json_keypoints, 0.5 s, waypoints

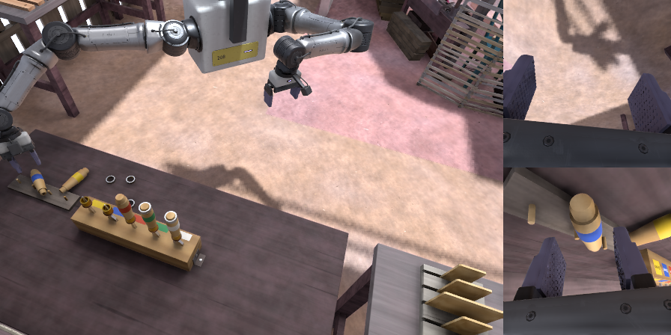R 218 -849 79, 44 8 -89, -17 99 0, 50. L 448 3 277, 0 0 -100, 0 -100 0, 94. Base. Camera 1151 -518 983, -53 32 -79, 45 89 6
{"right": {"points": [165.0, -858.0, 185.8, 224.3, -883.0, 78.6, 212.6, -814.3, 78.8]}, "left": {"points": [448.3, 3.0, 396.7, 448.3, -54.0, 276.7, 448.3, 60.0, 276.7]}, "base": [0.0, 0.0, 0.000]}

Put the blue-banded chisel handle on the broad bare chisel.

{"right": {"points": [188.5, -853.9, 139.2, 247.8, -878.9, 32.1, 236.1, -810.2, 32.2]}, "left": {"points": [448.2, 2.9, 396.7, 448.2, -54.1, 276.7, 448.2, 59.9, 276.7]}, "base": [0.1, 0.0, 0.000]}
